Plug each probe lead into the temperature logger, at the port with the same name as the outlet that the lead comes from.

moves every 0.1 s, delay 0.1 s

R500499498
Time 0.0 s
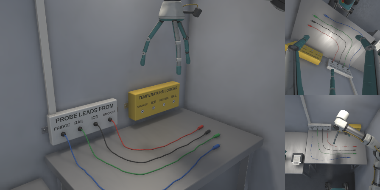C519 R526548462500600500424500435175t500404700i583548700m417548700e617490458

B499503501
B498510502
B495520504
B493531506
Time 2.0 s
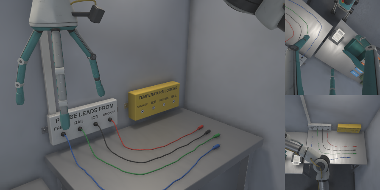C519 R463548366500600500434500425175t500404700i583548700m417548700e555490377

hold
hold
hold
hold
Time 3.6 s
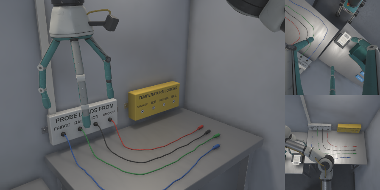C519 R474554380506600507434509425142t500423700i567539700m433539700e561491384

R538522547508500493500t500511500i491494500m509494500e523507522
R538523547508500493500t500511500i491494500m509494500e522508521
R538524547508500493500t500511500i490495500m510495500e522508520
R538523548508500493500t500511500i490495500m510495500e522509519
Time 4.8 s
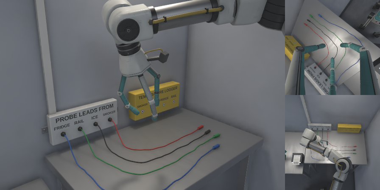C519 R510576428527592530439540431058t500467700i531518700m469518700e582499401

R538523548508500493500t500513500i489494500m511494500e518514513
R539524548508500493500t500513500i489493500m511493500e517516513
R539525547508500493500t500506500i489493500m511493500e516516512
R538525547509500493500t500505500i495497500m505497500
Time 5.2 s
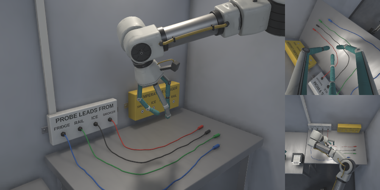C519 R524585446535586538443551436022t500484700i516509700m484509700e589504405

R538524547509500493500t500502499
R538525547509500493500t500507498i494497498m506497498e518529515
R538526548508500493500t500501500i497499500m503499500
R538527548508500493500t500503499i495497498m505497498e517535515
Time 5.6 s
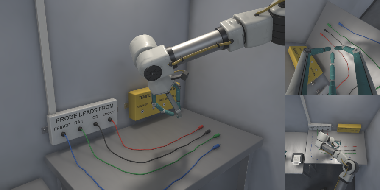C519 R537593463541579545447561441010t500489699i510506699m490506699e594511410

R538527547508500493500t500498501i501501501m499501501e516537514
R538528546508500493500e518540513
R538529546508500493500i502501501m498501501e516539511
R537531545508500494500e514540510
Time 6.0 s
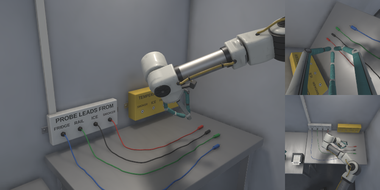C519 R549602479547572551452569446012t500488699i511507700m489507700e600523414

R534532541507500495500
R527534531e510534505
R519533521
R512530512e502527503
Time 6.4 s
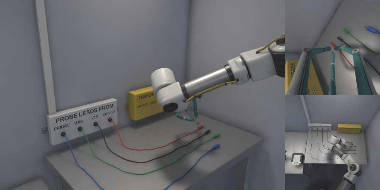C519 R558612491550567555455574450013t500488699i511507700m489507700e603533416

R507525506e502526502
R504516503e502519501
R502508500e501514501
Re500505500
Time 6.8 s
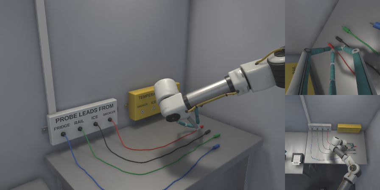C519 R560619493550567555455574450013t500488699i511507700m489507700e603539416

hold
hold
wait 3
R500497498
R499496497
